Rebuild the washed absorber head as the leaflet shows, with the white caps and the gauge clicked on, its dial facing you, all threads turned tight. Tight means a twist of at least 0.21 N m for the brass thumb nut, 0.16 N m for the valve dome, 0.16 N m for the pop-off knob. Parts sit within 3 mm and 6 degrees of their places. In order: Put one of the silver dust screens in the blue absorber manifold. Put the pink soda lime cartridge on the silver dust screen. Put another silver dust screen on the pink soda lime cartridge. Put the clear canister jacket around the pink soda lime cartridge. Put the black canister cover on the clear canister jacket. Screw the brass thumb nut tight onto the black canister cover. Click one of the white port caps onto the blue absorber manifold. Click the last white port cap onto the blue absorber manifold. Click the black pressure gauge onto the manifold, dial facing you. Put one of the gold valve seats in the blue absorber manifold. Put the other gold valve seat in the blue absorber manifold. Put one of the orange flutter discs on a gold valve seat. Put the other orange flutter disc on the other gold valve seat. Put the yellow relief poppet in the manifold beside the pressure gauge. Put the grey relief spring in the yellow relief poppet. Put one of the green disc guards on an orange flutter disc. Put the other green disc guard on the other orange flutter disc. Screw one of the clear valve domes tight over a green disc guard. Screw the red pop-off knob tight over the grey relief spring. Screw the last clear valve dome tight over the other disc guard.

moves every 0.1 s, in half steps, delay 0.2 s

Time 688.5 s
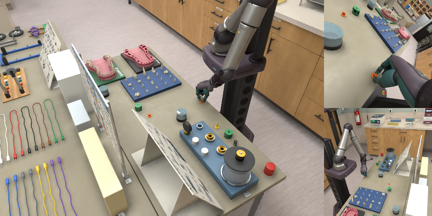C542 R541724513501600500420500560000t515536625i516559626m506543574r490540566l478539559e592590514

R499484502t501512496i502489496m500500497r500500497
R499478504m500500497r500500497l500500498
R499474502m500500497r500500497l500500498
R499474502
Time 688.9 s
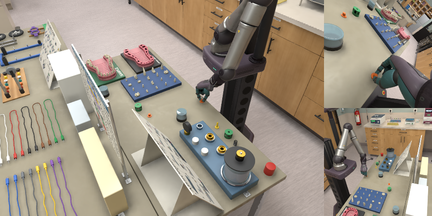C542 R541722513501600500420500560000t515537624i516558625m506544569r490540562l479539556e592588516

R501480503m500500497r500500497l500501498
hold
Rm500500497r500501498l500501498
hold
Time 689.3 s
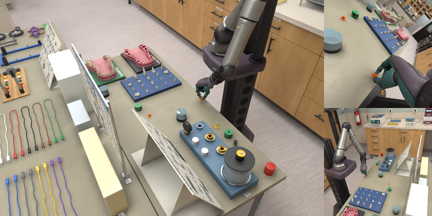C542 R541718513501600500420500560000t515537624i516558625m507544566r490540558l479540553e591585520

Rm500501498r499501499l500501498
hold
R500488496499496502500
R500468489499490502500m500500499r500501499
R503450465500480500500
